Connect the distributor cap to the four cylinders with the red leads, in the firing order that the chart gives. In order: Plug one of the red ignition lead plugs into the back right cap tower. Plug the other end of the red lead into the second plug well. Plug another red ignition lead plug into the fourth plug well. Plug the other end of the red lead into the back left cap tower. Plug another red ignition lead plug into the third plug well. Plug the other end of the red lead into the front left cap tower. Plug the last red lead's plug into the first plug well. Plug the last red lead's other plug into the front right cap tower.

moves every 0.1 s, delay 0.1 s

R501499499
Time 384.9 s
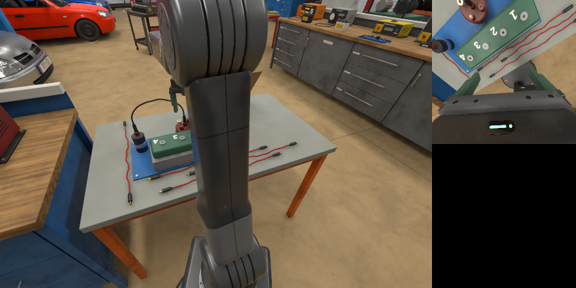C541 R478592400500600500599500485110e498511312

R501498499
R500493499e500493500
R500486499e500486500
R500480499e500481500
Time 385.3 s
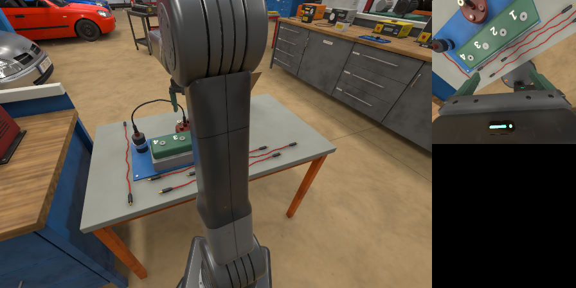C541 R478591400500600500599500485110e498511312

R501475499e500480499
R501475500e500479499
R501476500e500479500
R500478499e500479500
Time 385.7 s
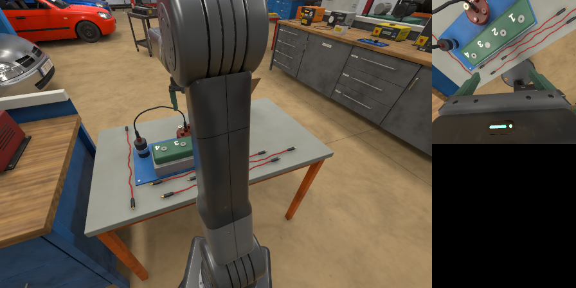C541 R478590400500600500599500485110e498511312

R500479499e500479500
R501480499e500479500
R501479499e500479500
R501479499e500479500
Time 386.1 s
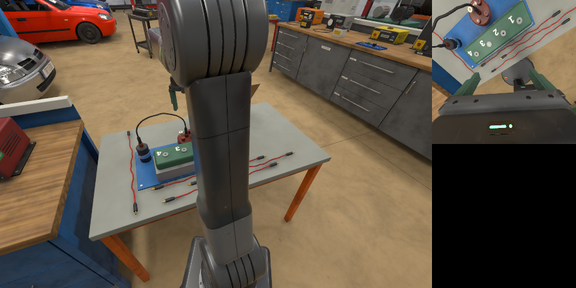C541 R478590400500600500599500485110e498511311

R500479499e500479500
R500479499e500479500
R500479499e500479500
R501479499e500479500
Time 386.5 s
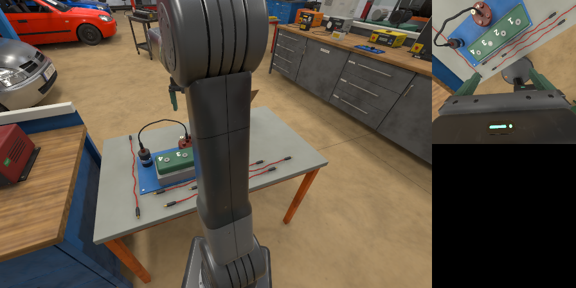C541 R478590400500600500599500485110e498512311

R501482499e500479501
R501487499e499482501
Re500490501
hold
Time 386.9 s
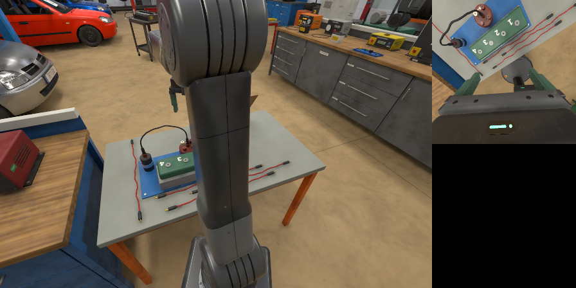C541 R478592400500600500599500485110e498511312

hold
hold
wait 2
B503500507
B509501520
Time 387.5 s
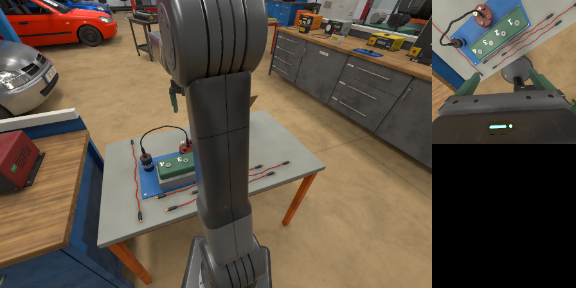C541 R478592400500600500599500485110e498511312

B517501534
R500500502 B523502547
B528503559
B532504567
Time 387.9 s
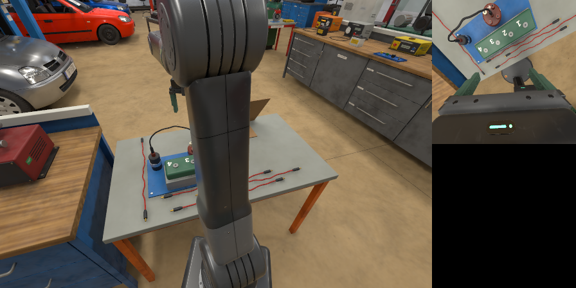C541 R478592400500600500599500485110e497511314

B534504572
B535504573
B534504571
B531504566
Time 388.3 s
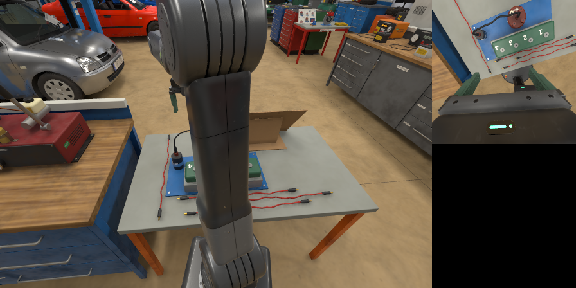C541 R478592400500600500599500485110e498511312

B527503558
B522502546
B515501532
B508501518
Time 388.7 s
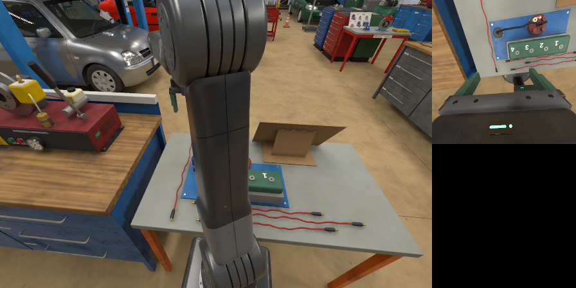C541 R478592400500600500599500485110e498511311

hold
hold
hold
hold
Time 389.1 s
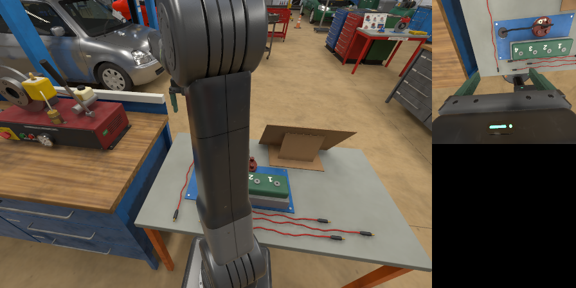C541 R478592400500600500599500485110e498511312

hold
hold
R506501502500504500460
R512503506499509500460
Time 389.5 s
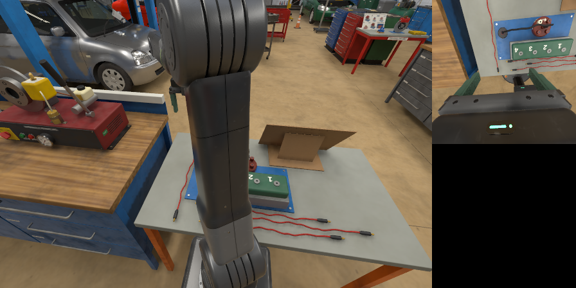C541 R479592400500600500599500483110e498511312

R521505511499515499460
R528507515499520499460
R536509518499525499460
R541510520498529499460
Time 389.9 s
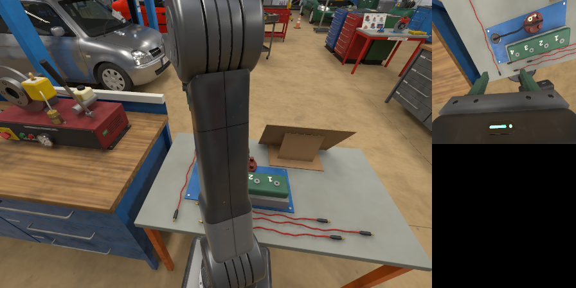C541 R490595407501600498590498455070e499513319

R544511521498531498460
R545512521499531498460
R545511521500531498470
R545511521500531498500
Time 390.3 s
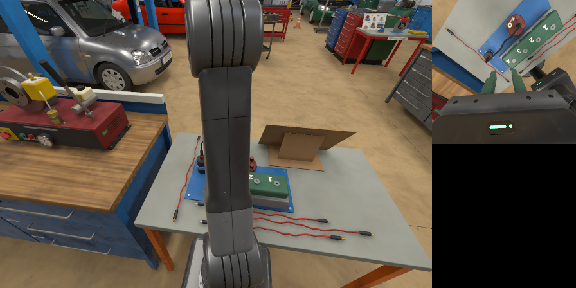C541 R509600416501600495560495420030e503517330

R544512522499531498500
R544512522499531498500
R544512522500531498500
R545512521500530498500
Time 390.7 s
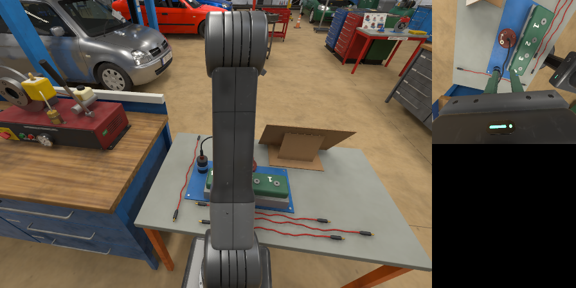C541 R528606426501600493517493402025e510523342

R545512520500530498500
R545512519500531498500
R545512518500531498500
R545512519501531498500
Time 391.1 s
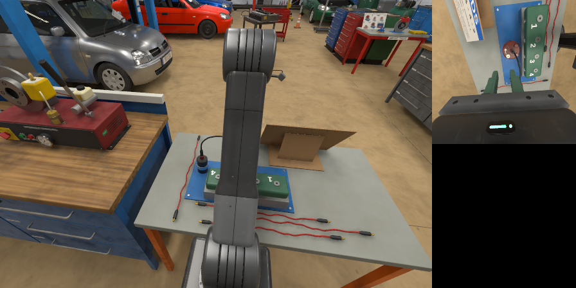C541 R548611435499600492471492405025e518531354

R544512519502531498500
R544512519502531498500
R544513520502530498500
R544514520503530498500
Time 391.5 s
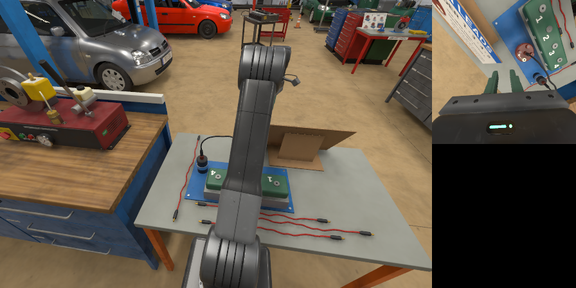C541 R567617443499600494431495428025e529543364

R539512516503527498500
R533510512503522498500
R525507509503517498500
R518506506503513499500
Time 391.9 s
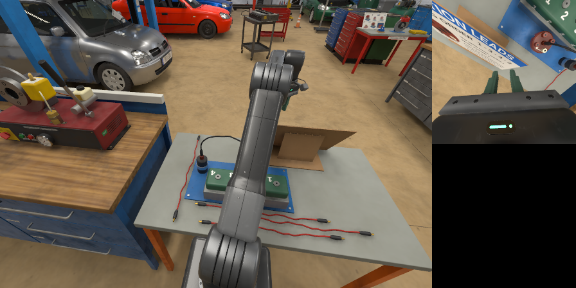C541 R582622449500600498410499456025e537553370

R511503503502508500500
R505501501501504500500
R502500500500502499500
hold
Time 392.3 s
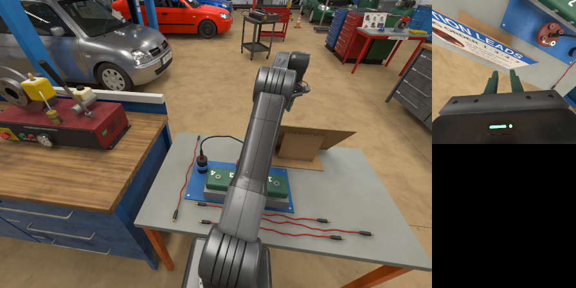C541 R586623451500600500407500464025e539555371

hold
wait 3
R498498498
hold
hold
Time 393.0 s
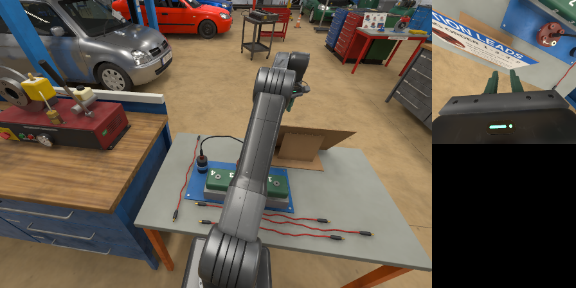C541 R586623450500600500407500464025e538554371

hold
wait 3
R495499495501498502540
R490499490502497504540
R484499482503495506540
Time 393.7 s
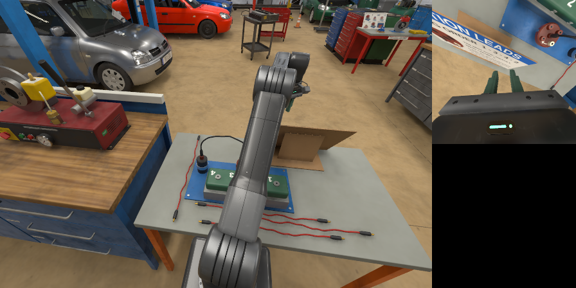C541 R584623449497600501408498461025e538552369

R477500475504492508540
R471502467506491510523
R466505460507491511500
R463509456507491512500
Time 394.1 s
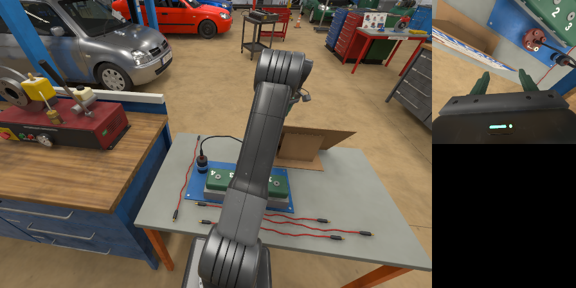C541 R574624438485599507413490451065e536541360

R462512455507491512500
R463516455507492512500
R463520455507492512500
R463524456507491512500
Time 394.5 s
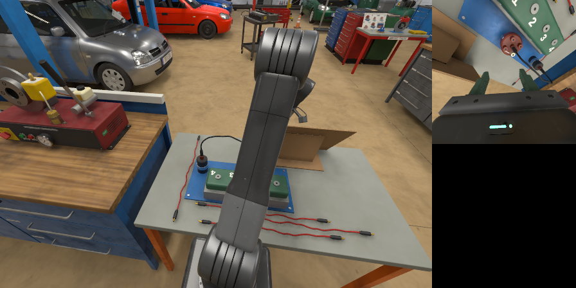C541 R556632417465592515424481438067e532526343

R463527457508490511500
R463528457508491510500
R463527457508491509500
R462525457508492507500
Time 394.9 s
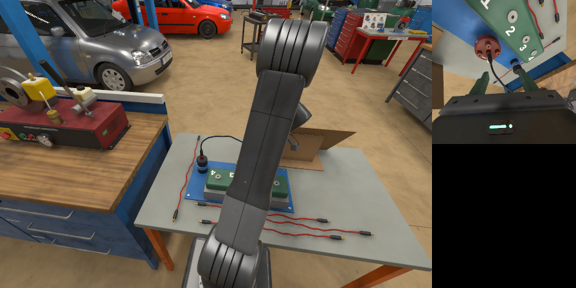C541 R542642401451585520435479427067e532524339

R462523456508492505500
R462521454508493504500
R462520453507493503500
R462519453506493503500
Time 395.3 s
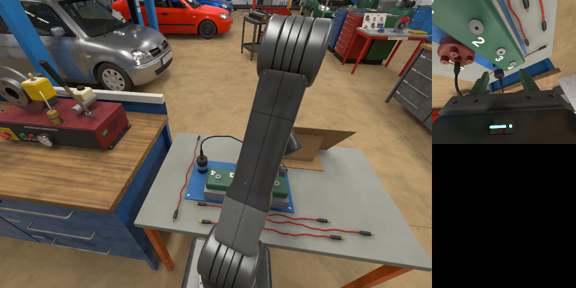C541 R524654379442578524446485417067e532522336

R462519454506493502500
R462522457506494503500
R462525462507494504500
R464530473507495505500
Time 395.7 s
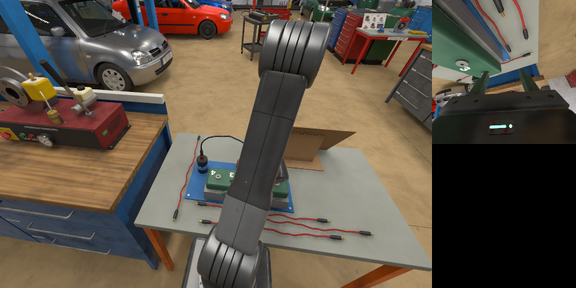C541 R507663362436573526454492412067e535527343

R468533485508496505500
R474533495507497505500
R480531501506499504500
R485525504504500502500
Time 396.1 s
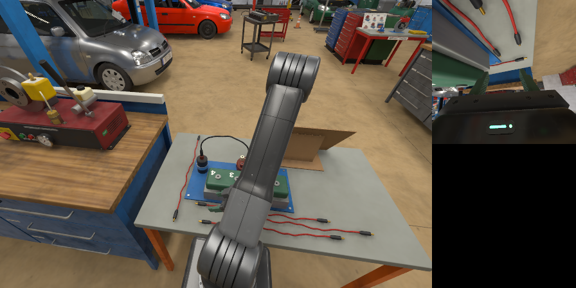C541 R495677358431566531458498409067e546548362

R489519505503500501500
R492512504
R495507502
R498503500
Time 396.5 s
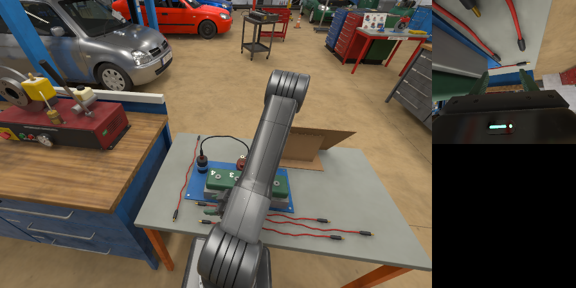C541 R492683360430564532458500409067e547557369

hold
hold
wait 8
R493503501
R485506504
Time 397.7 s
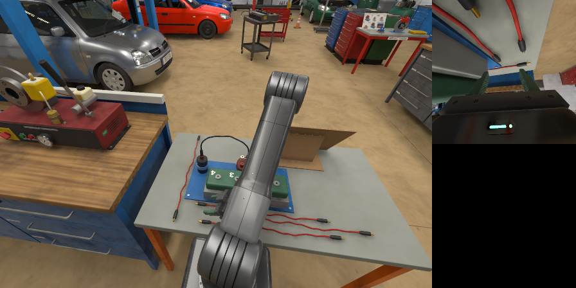C541 R492684360430564532458500409067e547557370

R480512506500500499500
R479516507
R483520506
R489521505
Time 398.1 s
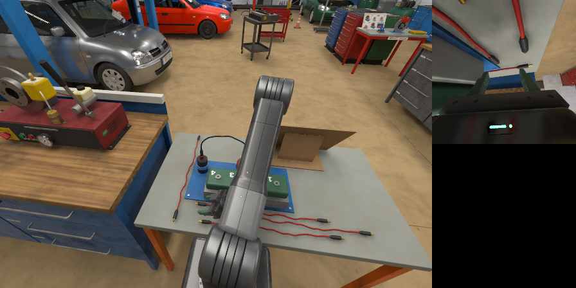C541 R484690363431565532458500409067e539566379

R494517504
R497512502500500499500
R499506500
hold
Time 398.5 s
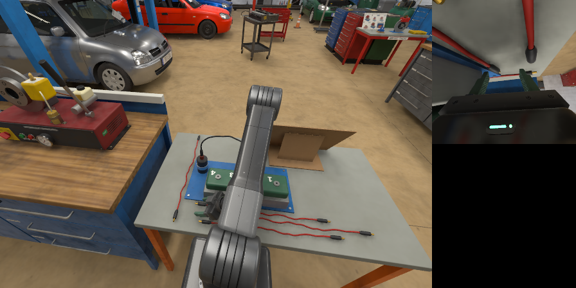C541 R481697364431565532458500409067e537573382

hold
R500499499500500500460
hold
hold
hold
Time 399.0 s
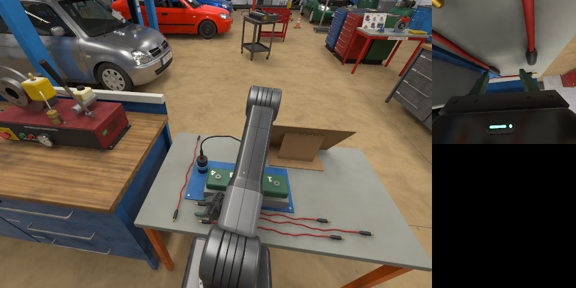C541 R481697364431565532458500409067e537573382

hold
hold
R500500500
R500503501
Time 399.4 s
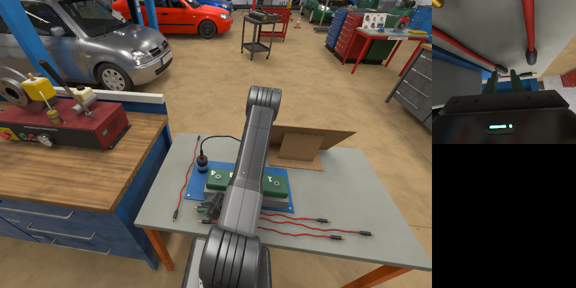C541 R481697364431565532458500409027e537573382

R500506501
R500506501
R500504500
hold
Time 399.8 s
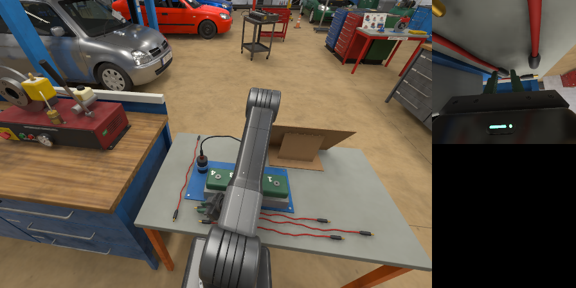C541 R481699365431565532458500409027e537575383

hold
R500499499500500500473
hold
hold
hold
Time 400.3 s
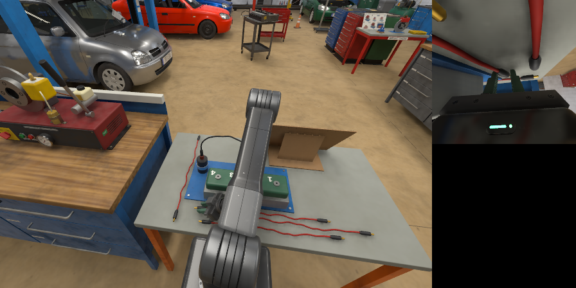C541 R481699365431565532458500409027e538575383

hold
hold
hold
hold
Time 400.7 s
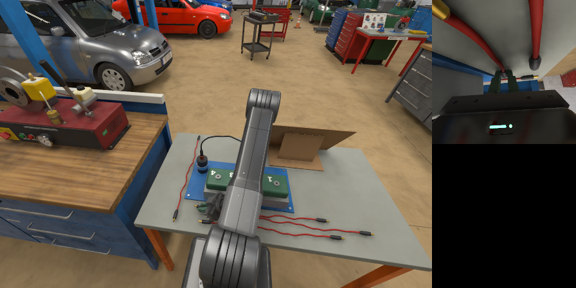C541 R481699365431565532458500409014e537575383

hold
hold
hold
R500493499
R500486497499498499500
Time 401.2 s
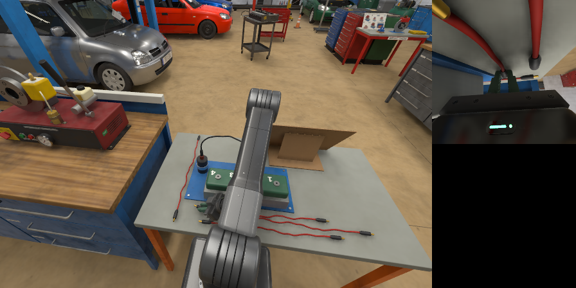C541 R482698365431565532458500409014e537574383

R499478491497495496500
R499473484495492493500
R503472478493488487500
R510473478493485481500
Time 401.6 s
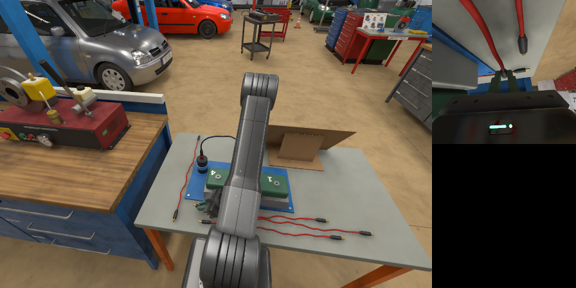C541 R482688359436574519469497405014e526553374

R516472489497484477500
R520470504501484477500
R519466518505485480500
R516464526506486484500
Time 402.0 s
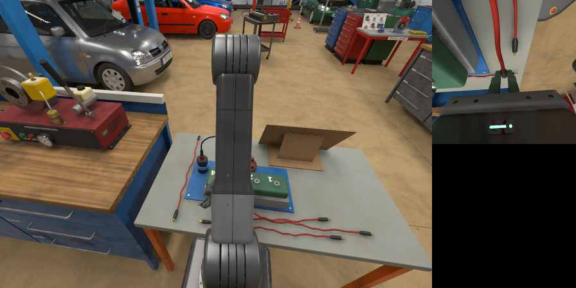C541 R489677358456589507489502401014e510532356

R516466527505487485500
R520470526503488484500
R526476525503490482500
R530481524504492480500
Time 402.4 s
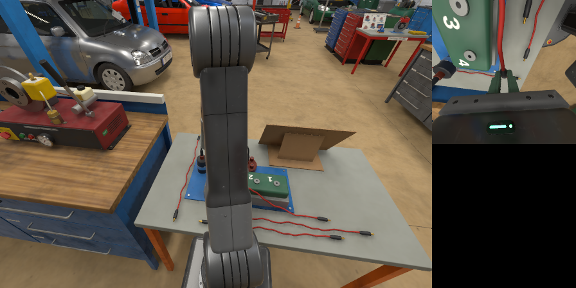C541 R499662371479598506511509401012e501518333

R531485525506493479500
R530489526507493479500
R526494526507492481500
R521497525506490482500
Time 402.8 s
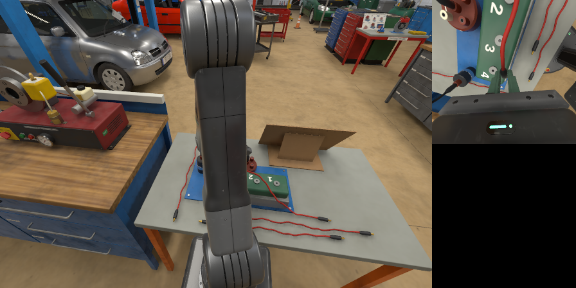C541 R511657381506599514524512404015e499517331

R518499524505489483500
R517500524504489483500
R519500525504489483500
R521500527504490481500
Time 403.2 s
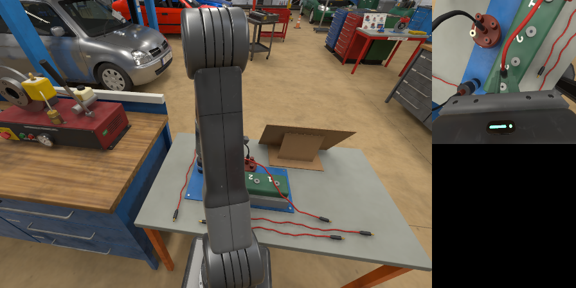C541 R519657392528593522542509410015e499521338

R525499530504491480500
R526498532506491480500
R524500530507492482500
R519503526506493485500
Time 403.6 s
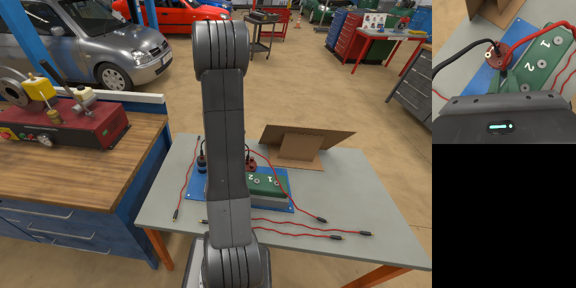C541 R528656403547582532554502416015e501525346

R514508519505495490500
R509511512504497495500
R505510505
R503506501500499499500
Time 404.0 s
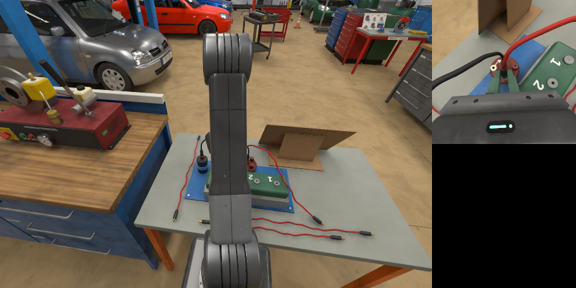C541 R533661411555573540559501419015e506533356

R501503499
hold
hold
hold
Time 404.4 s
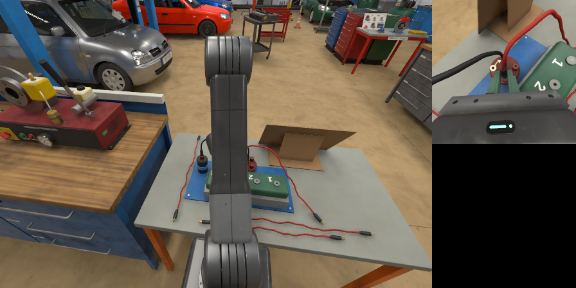C541 R533662411555573540559500419015e506533357

hold
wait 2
R501503499502500496500
R501508500503500493500
R501509500502500495500
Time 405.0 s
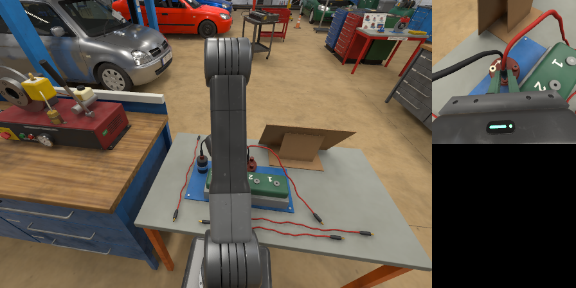C541 R533663411558570542559498419015e505536361

R501507499
R501506498
R500505499
R500504499
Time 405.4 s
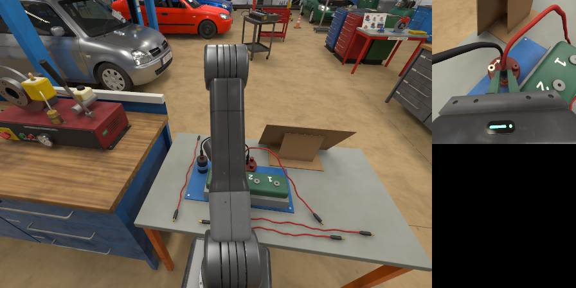C541 R534666411559568542559498419015e505539363

R500504499
R500504499
hold
hold
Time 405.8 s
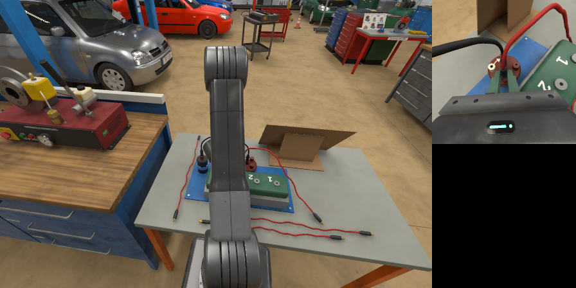C541 R533667411559568542559498419015e505540364

hold
R501505499
R501509499
R501511499
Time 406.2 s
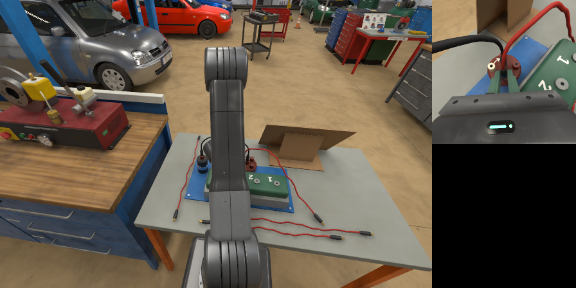C541 R534668412560568543559498419015e505541366

R501512499499500500500
hold
R501510499
hold
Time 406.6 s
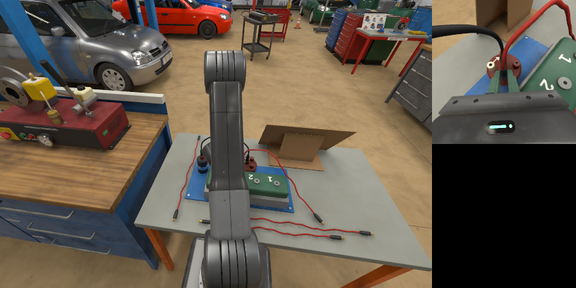C541 R533670412561567543559498419015e505543368

R501507500
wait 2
R502502500
R502499500
R501498500
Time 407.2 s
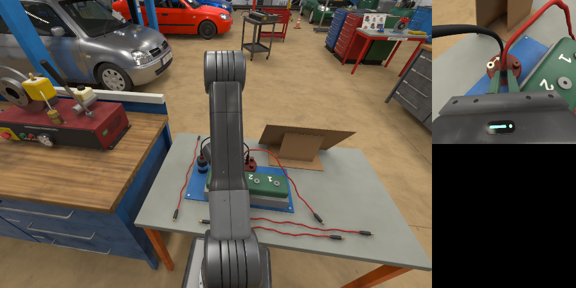C541 R533670411560568542559498419015e505542367

R501498499
hold
hold
R501498499500500500510
